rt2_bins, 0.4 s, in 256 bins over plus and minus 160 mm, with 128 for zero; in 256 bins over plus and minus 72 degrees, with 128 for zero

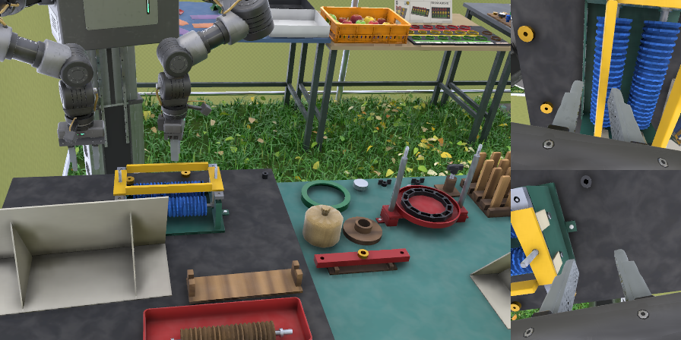R 425 -204 180, 0 1 -100, -25 -97 0, 43. L 447 39 175, 0 1 -100, 89 -45 0, 30. Base. Camera 1658 -414 957, -72 43 -54, 47 88 7

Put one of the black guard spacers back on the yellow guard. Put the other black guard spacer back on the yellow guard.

0 147 123 103 128 128 141 166 123 196 115 127 128 75 166 128 128 128
